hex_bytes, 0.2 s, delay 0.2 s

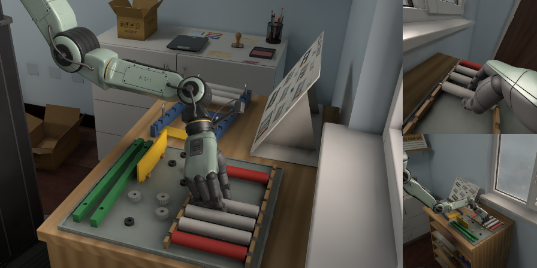R 76 633 804, 40 91 -12, -29 0 -96, 15, tips 20 32 148, 20 79 150, 8 53 90, -14 49 79. Base. Camera 668, 2 49 87, 100 -4 0

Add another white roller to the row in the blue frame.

7FA800806800800800E4D800800800800800800800800800800800800800800800
